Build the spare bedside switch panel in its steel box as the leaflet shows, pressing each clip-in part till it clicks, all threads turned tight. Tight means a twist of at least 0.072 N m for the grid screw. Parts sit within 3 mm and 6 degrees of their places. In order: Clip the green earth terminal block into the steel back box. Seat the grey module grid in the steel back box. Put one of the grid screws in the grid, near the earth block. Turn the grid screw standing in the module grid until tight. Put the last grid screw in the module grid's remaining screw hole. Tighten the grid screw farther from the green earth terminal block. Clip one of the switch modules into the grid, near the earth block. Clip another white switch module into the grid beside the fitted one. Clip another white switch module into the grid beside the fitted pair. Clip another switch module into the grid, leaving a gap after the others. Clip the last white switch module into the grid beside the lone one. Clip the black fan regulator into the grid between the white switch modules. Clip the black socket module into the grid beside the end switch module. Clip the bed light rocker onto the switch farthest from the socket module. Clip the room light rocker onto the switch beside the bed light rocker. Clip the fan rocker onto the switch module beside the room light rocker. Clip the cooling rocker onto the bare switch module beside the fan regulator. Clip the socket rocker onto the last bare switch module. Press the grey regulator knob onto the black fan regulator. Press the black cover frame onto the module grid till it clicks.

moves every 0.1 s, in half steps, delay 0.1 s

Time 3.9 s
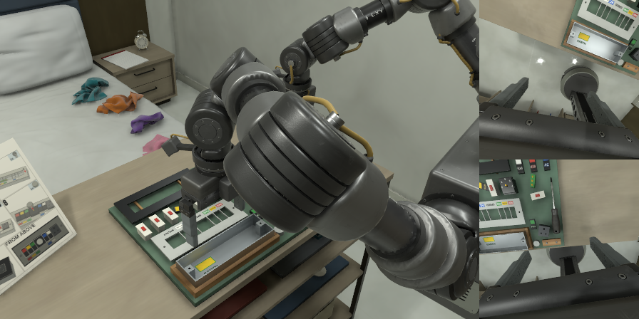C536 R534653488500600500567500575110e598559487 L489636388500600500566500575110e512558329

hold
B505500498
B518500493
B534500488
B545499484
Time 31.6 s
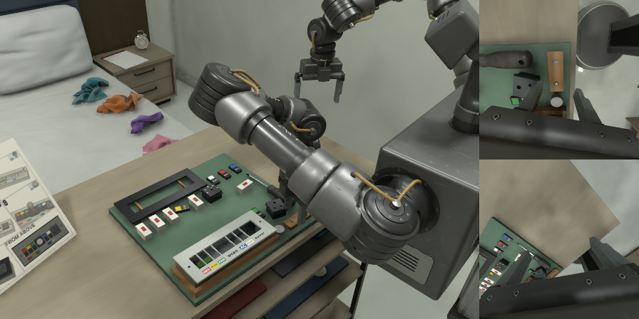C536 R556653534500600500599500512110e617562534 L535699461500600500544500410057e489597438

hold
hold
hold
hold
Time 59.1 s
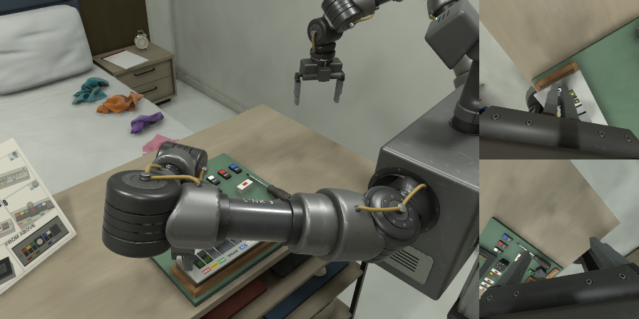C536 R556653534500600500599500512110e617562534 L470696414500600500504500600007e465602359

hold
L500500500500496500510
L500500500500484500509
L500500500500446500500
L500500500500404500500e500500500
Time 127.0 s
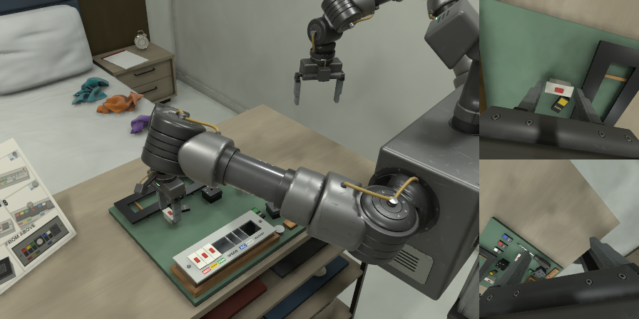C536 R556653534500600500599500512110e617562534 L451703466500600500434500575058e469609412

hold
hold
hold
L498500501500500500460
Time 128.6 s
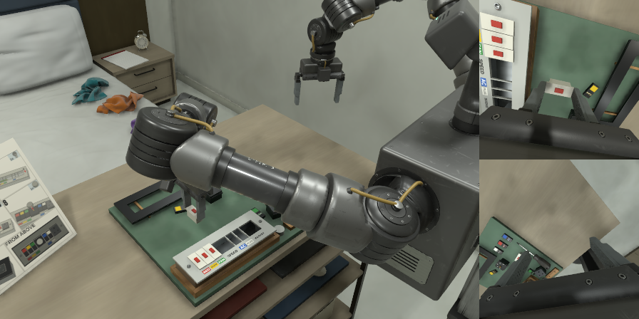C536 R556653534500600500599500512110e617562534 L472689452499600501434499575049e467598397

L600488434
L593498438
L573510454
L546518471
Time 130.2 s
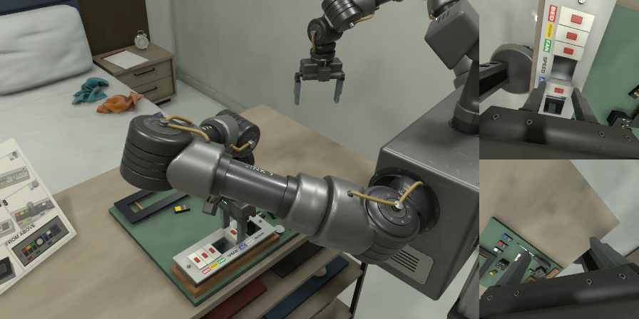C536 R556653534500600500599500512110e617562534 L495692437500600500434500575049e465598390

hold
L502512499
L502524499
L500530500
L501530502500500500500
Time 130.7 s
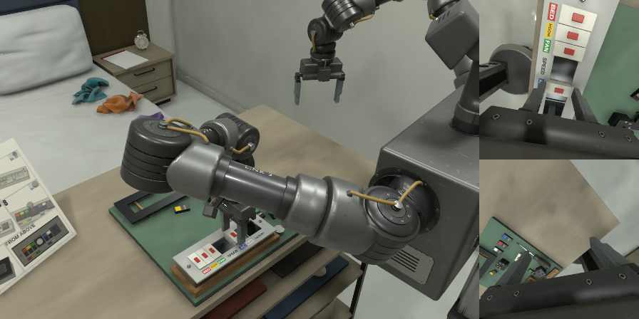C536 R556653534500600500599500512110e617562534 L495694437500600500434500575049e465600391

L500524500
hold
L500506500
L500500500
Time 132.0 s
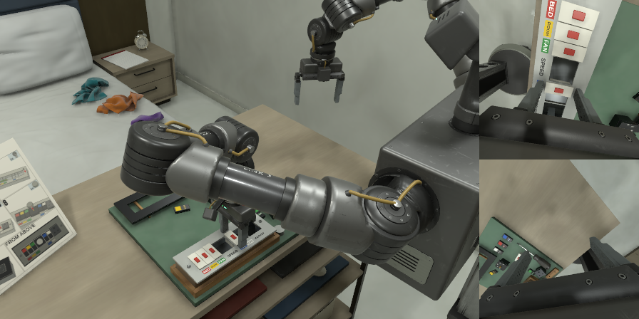C536 R556653534500600500599500512110e617562534 L495696437500600500434500575058e465602391

L503472518500486500500
L507482542500466500500
L511496574500442500500
L514504600500420500500
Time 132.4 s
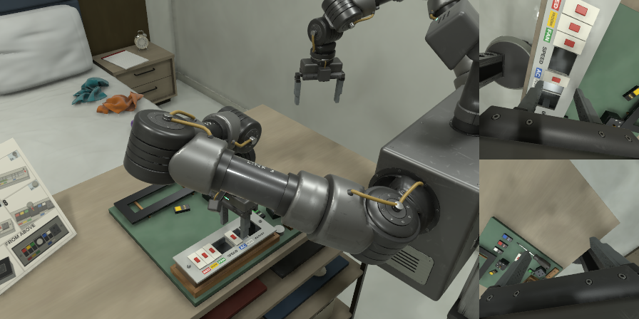C536 R556653533500600500599500512110e617562534 L496692442500600500423500564058e466598394

L516508616500408500500
L520512621500402500500e537516606
L518514623500400500500e545518606
L519514625502400501500
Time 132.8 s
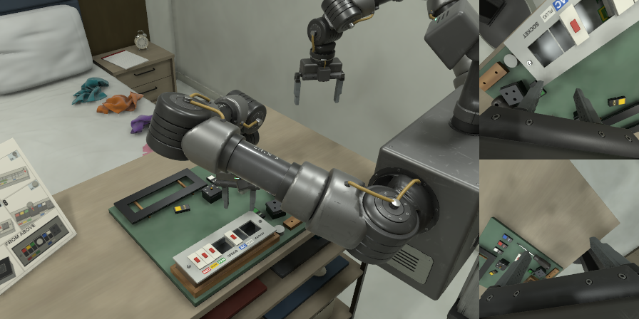C536 R556653534500600500599500512110e617562534 L499694466500600499400500504058e472600414

L517514620502404501500
L518514613502410499500e559518590
L513514596500424500500e557510576
L509508574501442502500
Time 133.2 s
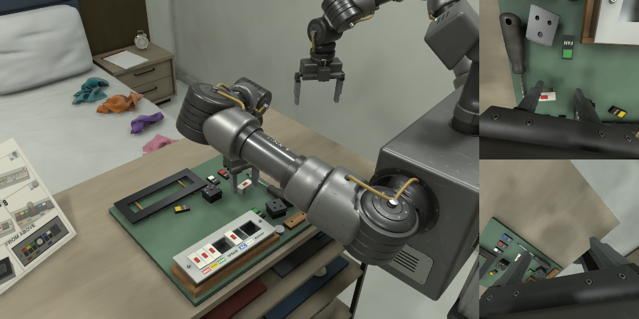C536 R556653534500600500599500512110e617562533 L503697489501600499418500443058e482605433

L506504544502464501500
L501502518502482501500
hold
hold
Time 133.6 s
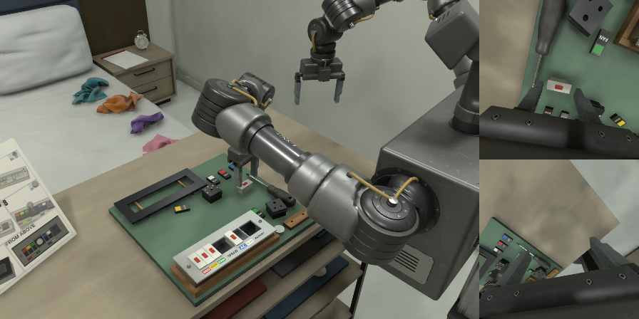C536 R556653534500600500599500512110e617562534 L504698497500600500433500426058e489607442

hold
L497518503
L493536506
L493532504
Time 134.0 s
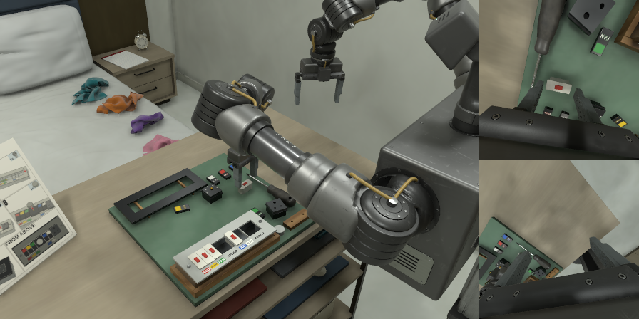C536 R556653534500600500599500512110e617562534 L503700497500600500433500426058e489608442

hold
hold
hold
hold
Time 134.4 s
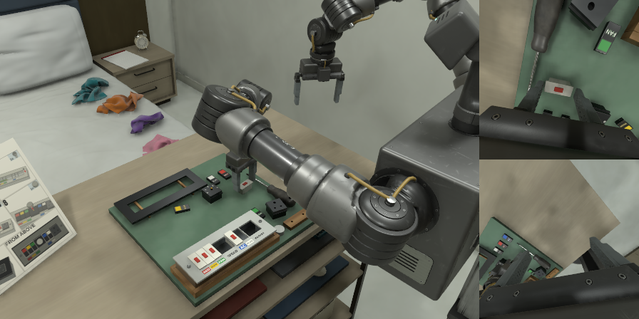C536 R556653534500600500599500512110e617562534 L502703498500600500433500426058e489611443

hold
L500500500500500500460
L500500500500500500460
L499500498500500500460
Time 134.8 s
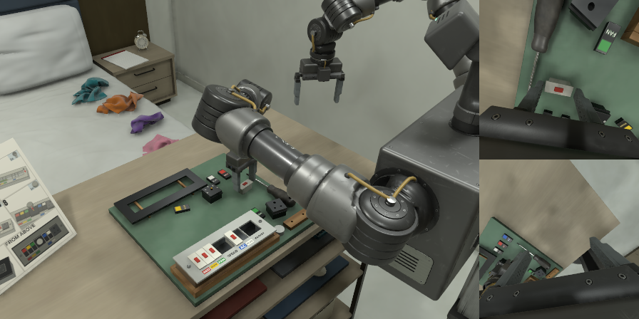C536 R556653534500600500599500512110e617562534 L502703498500600500433500426052e489611442

L499500498500500500490
L501498498500500500490
L500482485500490500490
L498466468500476500500
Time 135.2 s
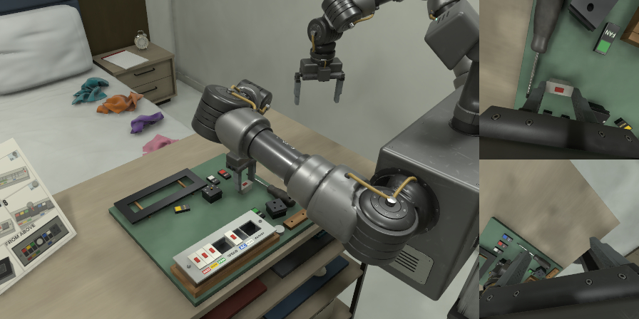C536 R556653534500600500599500512110e617562534 L503703497500600500433500426049e489611442

L495450433500452500500e463454446
L495448404500430500500e450444420
L493446380499414498500e448438404
L493454372499408498500e447454396
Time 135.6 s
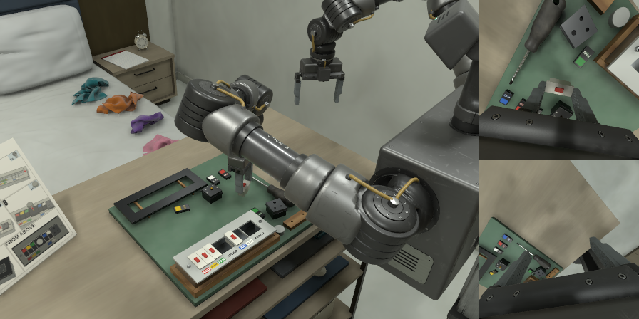C536 R556653534500600500599500512110e617562534 L502693483499600501465501406049e482603432

L491460366498404499500e452458389
L491468366498402499500e462460390
L492480370498404499500e467470391
L495496379498412499500e469492401
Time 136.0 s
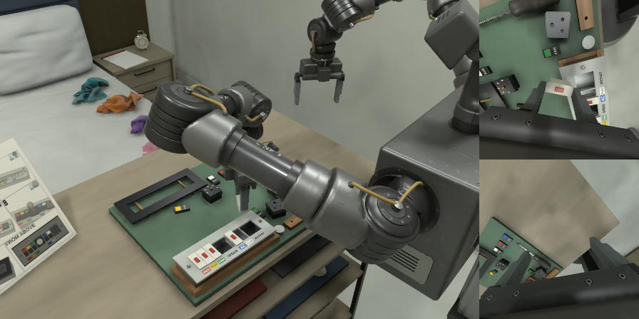C536 R556653534500600500599500512110e617562534 L500686460499600501522501403049e472594410

L497516410498434499500e475512430
L496528447498460499500e484520465
L498524478498482499500
hold
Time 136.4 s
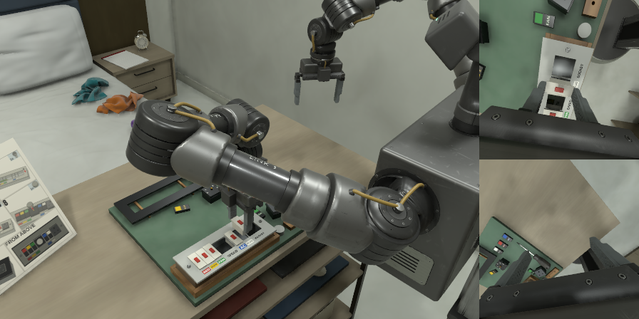C536 R556653533500600500599500512110e617562534 L499689441500600500566500424049e468595395

hold
hold
hold
L499506498
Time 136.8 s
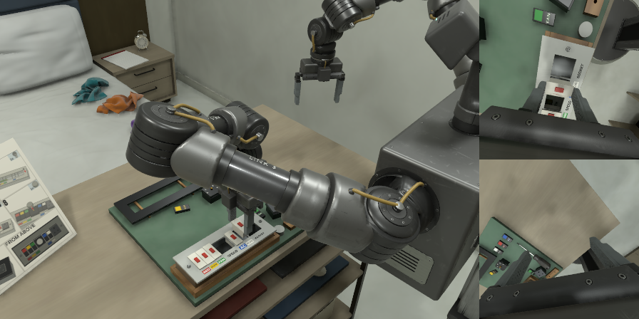C536 R556653534500600500599500512110e617562534 L499689441500600500566500425049e467595395

L502512499
L502514499
L500512500
L500508500
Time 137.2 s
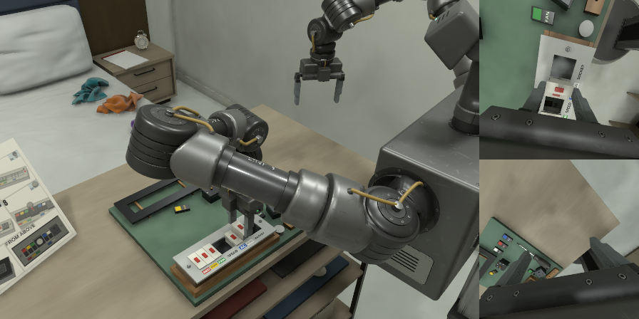C536 R556653534500600500599500512110e617562534 L499691441500600500566500425049e467597396

hold
hold
hold
L500510500
L500522500
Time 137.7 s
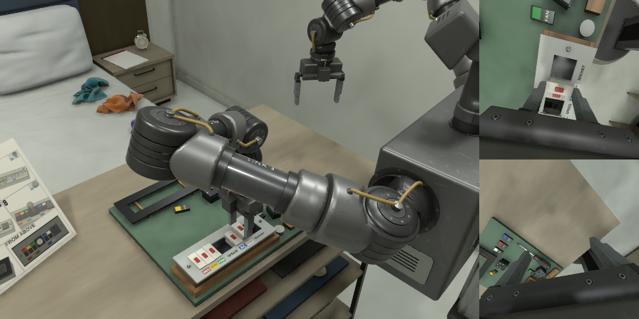C536 R556653534500600500599500512110e617562534 L499692441500600500566500425049e467598396

L500530500
L500532500
L502524499
hold
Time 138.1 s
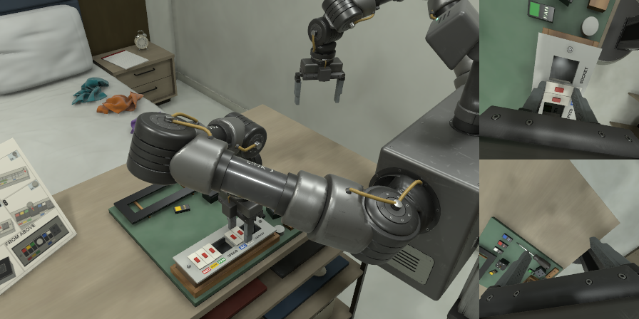C536 R556653534500600500599500512110e617562534 L499697441500600500566500425049e466601397

L500506500
L500500500
L500498500
hold
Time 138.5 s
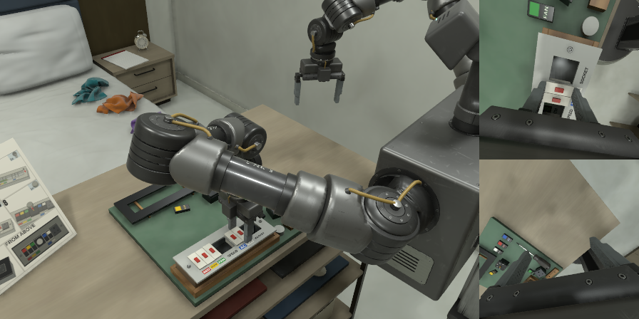C536 R556653534500600500599500512110e617562534 L499697441500600500566500425049e466601397

hold
L500498500500500500510
L500498500500500500507
hold
hold
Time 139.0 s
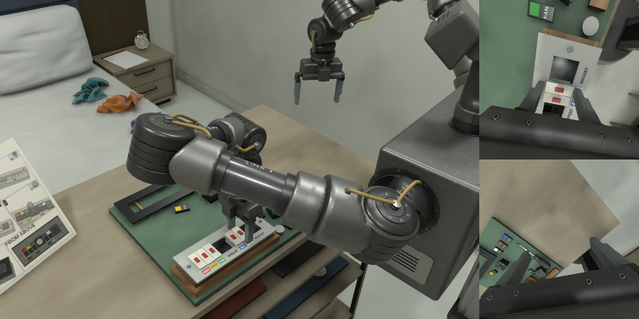C536 R556653534500600500599500512110e617562534 L499696441500600500566500425059e466601397

L501492502
L499478504
L493472519
L482480542
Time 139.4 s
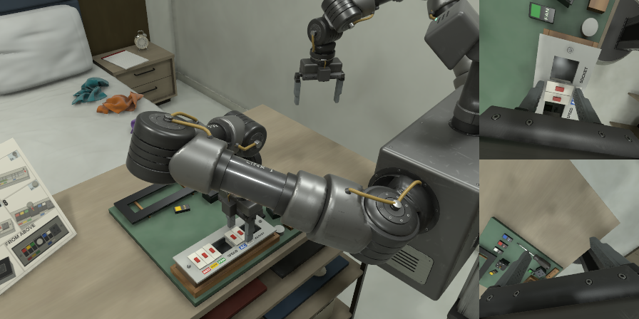C536 R556653534500600500599500512110e617562534 L499695441500600500566500425056e466600397

L470492574e514492544
L459502602e519500565
L452508616e525506578
L451512621e529514583
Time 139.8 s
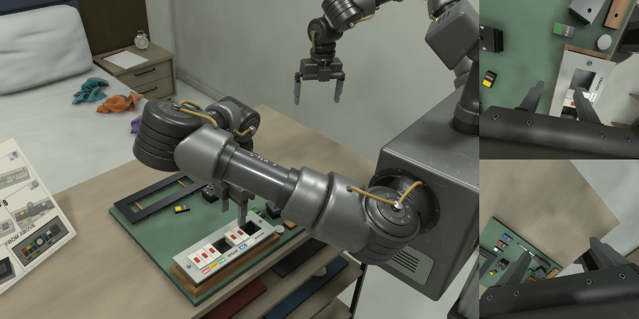C536 R556653534500600500599500512110e617562534 L493692454500600500566500425056e469598404

L451512619e533518586
L452512616e540520589
L460512598e539520577
L470508574e535516561
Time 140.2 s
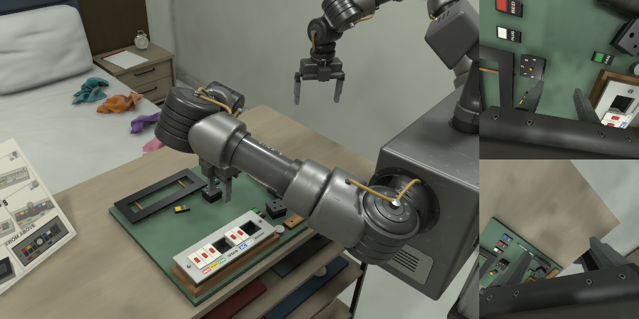C536 R556653534500600500599500512110e617562534 L485694475501600499566499425056e476601422

L481506544e522510537
L491502519
hold
hold
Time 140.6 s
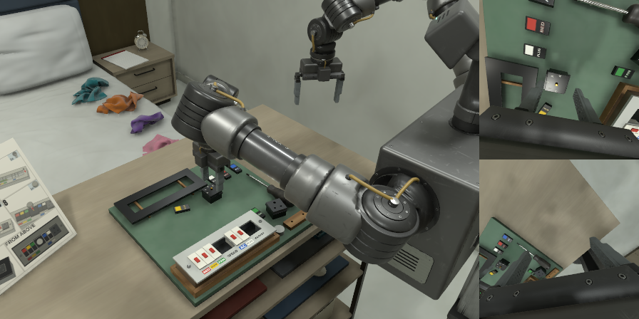C536 R556653534500600500599500512110e617562534 L479695489500600500566500425056e481604431

hold
L497514503500500500496
L495528505
L497534503
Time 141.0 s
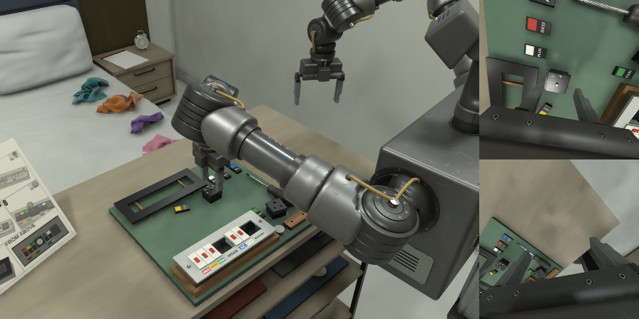C536 R556653534500600500599500512110e617562534 L479696489500600500566500425053e481604431

L498528501
L500516500
L500506500
hold
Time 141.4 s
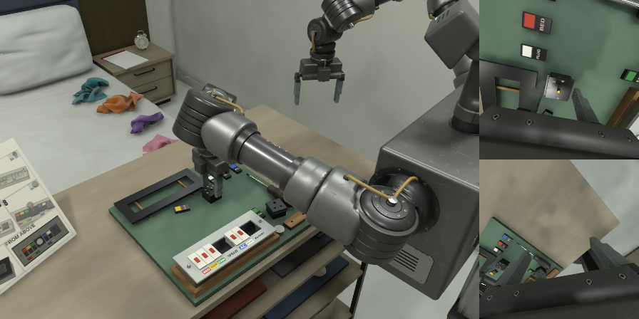C536 R556653534500600500599500512110e617562534 L478702489500600500566500425052e481608433

hold
L499500498500500500460
L499500498500500500460
L500500500500500500460
L500498500500500500460
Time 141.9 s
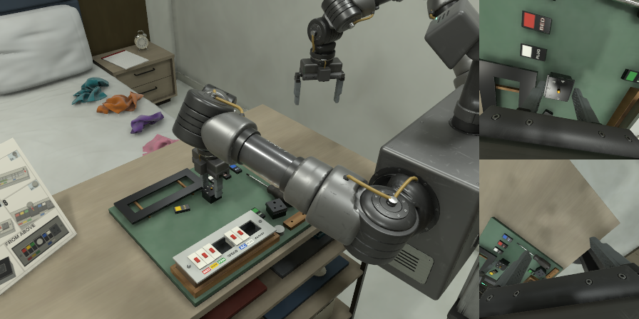C536 R556653534500600500599500512110e617562534 L478702489500600500566500425046e481608432

L500498500500500500490
L500500500500500500490
L500488500500500500490
L500464500
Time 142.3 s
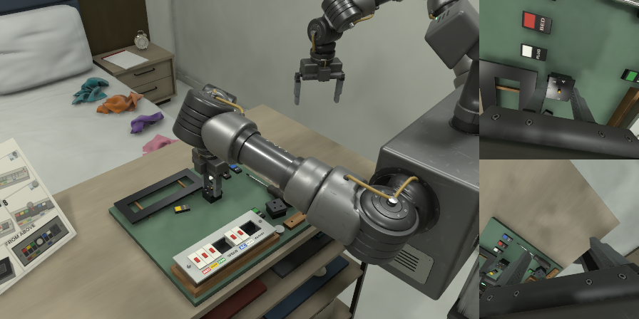C536 R556653534500600500599500512110e617562534 L478702489500600500566500425043e481608432

L501434496
L505410486
L509402463
L513408432e481430429
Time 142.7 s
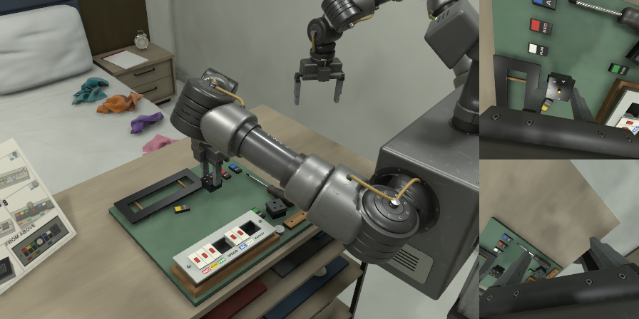C536 R556653534500600500599500512110e617562534 L478691488500600500566500425043e481601430

L516428405e477426407
L518446390e476434397
L522466380e471456392
L523484376e468478388
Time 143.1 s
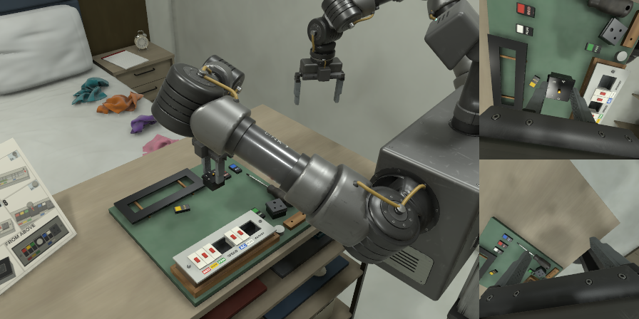C536 R556653534500600500599500512110e617562534 L482674469499600501566501425043e477587413

L523502376e469496390
L523516376e472508396
L521536385e476522409
L519556402
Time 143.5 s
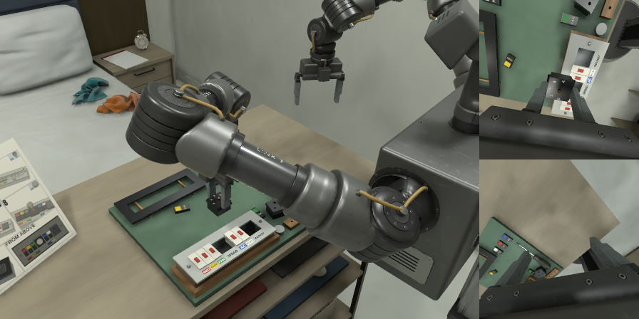C536 R556653534500600500599500512110e617562534 L486675444500600500566501425043e471585391

L514564430
L509558463
L503542487
L501520496
